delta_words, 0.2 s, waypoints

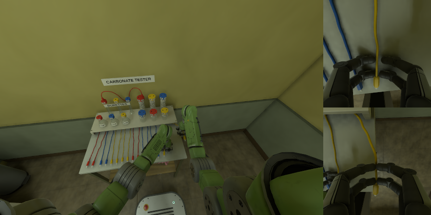R 169 747 433, 0 100 0, 99 0 14, 0, tips 18 -9 132, 18 6 132, -18 6 132, -18 -10 132. L 21 829 345, 0 100 0, 100 0 -4, 10, tips 18 15 130, 18 -11 130, -18 -11 130, -18 13 130. Base. Camera 826, 0 73 69, 100 0 0

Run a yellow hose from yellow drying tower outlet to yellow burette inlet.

R right 0 tipaway 0t500507495i500489493m500489493r500512493 L up 4 tipaway 0 close 10t500494500i500508500m500506500r500494500 B499500500
